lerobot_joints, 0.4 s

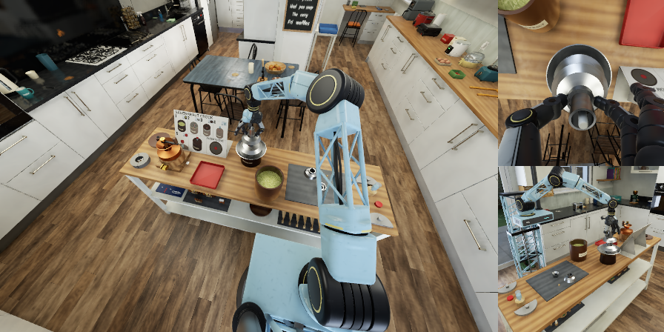R joints -8 57 35 72 -32 59 -44, 797 390 268, 1 4 -100, 0 100 4, 44, tips 0 -35 175, 30 95 176, 0 32 178, -30 95 177. Torso joints 712. Base. Camera 12 220 994, 58 14 -80, 23 -97 0
{"j1.pos": -8.3, "j2.pos": 56.9, "j3.pos": 35.0, "j4.pos": 71.8, "j5.pos": -31.7, "j6.pos": 59.3, "j7.pos": -44.1, "grip.pos": 29, "thumb_x.pos": 0.0, "thumb_y.pos": -35.3, "thumb_z.pos": 175.5, "index_x.pos": 30.3, "index_y.pos": 95.0, "index_z.pos": 176.0, "middle_x.pos": 0.0, "middle_y.pos": 32.0, "middle_z.pos": 177.7, "ring_x.pos": -30.3, "ring_y.pos": 94.7, "ring_z.pos": 176.6, "t1.pos": 711.7, "forward.pos": 0.0, "left.pos": 0.0, "turn_left.pos": 0.0}

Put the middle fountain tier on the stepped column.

{"j1.pos": -8.6, "j2.pos": 58.3, "j3.pos": 34.3, "j4.pos": 72.3, "j5.pos": -32.2, "j6.pos": 57.4, "j7.pos": -43.7, "grip.pos": 19, "thumb_x.pos": 0.0, "thumb_y.pos": -15.7, "thumb_z.pos": 169.7, "index_x.pos": 30.3, "index_y.pos": 95.2, "index_z.pos": 175.8, "middle_x.pos": 0.0, "middle_y.pos": 2.1, "middle_z.pos": 167.7, "ring_x.pos": -30.3, "ring_y.pos": 94.6, "ring_z.pos": 176.7, "t1.pos": 711.8, "forward.pos": 0.2, "left.pos": 0.0, "turn_left.pos": 0.0}
